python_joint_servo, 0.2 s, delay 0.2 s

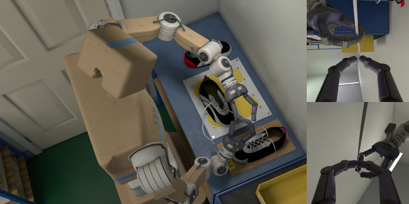R joints 9 9 -47 56 49 60 -11, 443 -143 239, 71 38 59, -69 57 46, 0, tips 0 -8 131, 0 5 131. L joints 66 8 -86 73 -19 12 -29, 440 -159 284, 9 -95 -30, 100 10 0, 5, tips 0 12 145, 0 -10 145. Torso joints 620. Base. Camera 51 -580 1660, 5 43 -90, 92 -37 -12
right.servo_j([0.154, 0.161, -0.824, 0.977, 0.853, 1.051, -0.195])
right.gripper.move(0.000)
right.move_thumb(0.000, -0.008, 0.131)
right.move_index(0.000, 0.005, 0.131)
left.servo_j([1.157, 0.141, -1.494, 1.270, -0.327, 0.215, -0.507])
left.gripper.move(0.005)
left.move_thumb(0.000, 0.012, 0.145)
left.move_index(0.000, -0.010, 0.145)
torso.move(0.620)
base.move(0.000, 0.000, 0.000)

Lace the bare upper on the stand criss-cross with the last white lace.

right.move_thumb(0.000, -0.002, 0.126)
right.move_index(0.000, -0.005, 0.125)
left.servo_j([1.157, 0.141, -1.493, 1.270, -0.326, 0.215, -0.507])
left.gripper.move(0.021)
left.move_thumb(0.000, 0.019, 0.146)
left.move_index(0.000, -0.019, 0.147)
